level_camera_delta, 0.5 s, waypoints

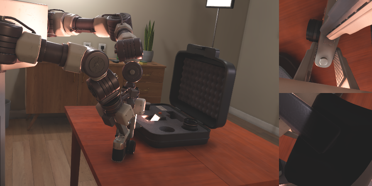R -10 358 881, 32 81 49, 83 1 -56, 0. L -11 385 920, -2 99 -14, -98 0 18, 35. Camera 1176, 3 24 97, 99 -11 0

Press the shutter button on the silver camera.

R504511496499500501500 L500502501501500499465
